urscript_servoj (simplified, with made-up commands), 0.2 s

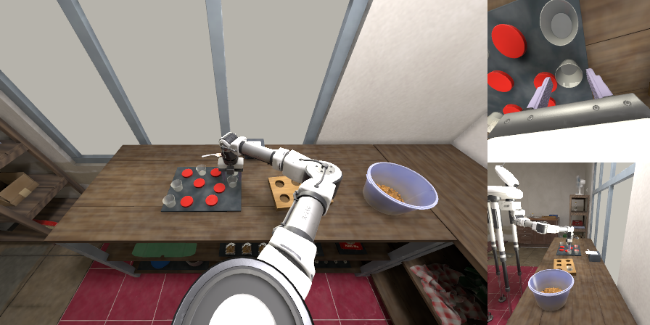R joints 42 85 -98 95 -96 82 -125, 766 50 826, -1 0 -100, -3 -100 0, 65. Torso joints 661. Base. Head -1 45. Camera 251 -1 1455, 70 -1 -71, -1 -100 0
servoj([0.7411, 1.4760, -1.7160, 1.6611, -1.6732, 1.4378, -2.1778])
rq_move(103)
set_torso([0.661])
set_base([0.000, 0.000, 0.0000])
set_head([-0.0136, 0.7889])

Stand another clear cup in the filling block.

servoj([0.7364, 1.4620, -1.7310, 1.6524, -1.6878, 1.4233, -2.1780])
rq_move(115)
